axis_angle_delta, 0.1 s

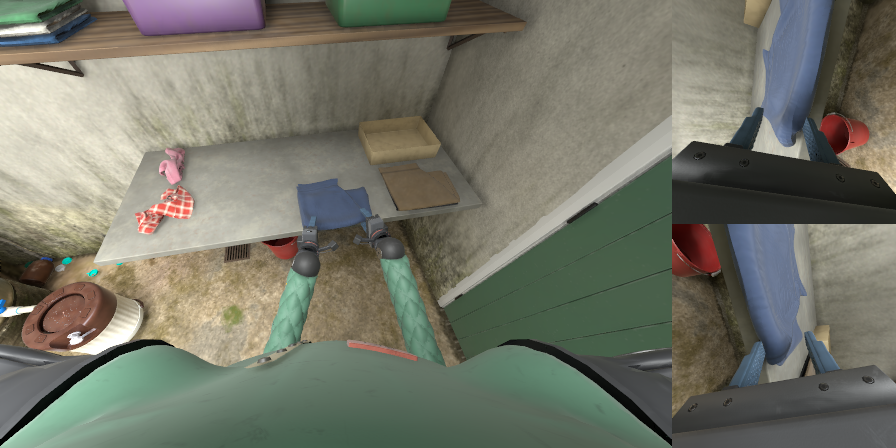R 649 -109 863, 89 31 -34, 32 11 94, 56. L 609 83 863, 94 -4 -34, -34 1 -94, 56. Base. Head 0 55. Camera 126 -1 1571, 57 0 -82, 0 -100 0

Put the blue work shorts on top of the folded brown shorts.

right position: 0.9 0.2 0.0; rotation: -0.84 -0.35 0.43 0.1
left position: 0.9 0.0 0.1
base: 0.0 0.0 0.0
head: 0.2 0.0
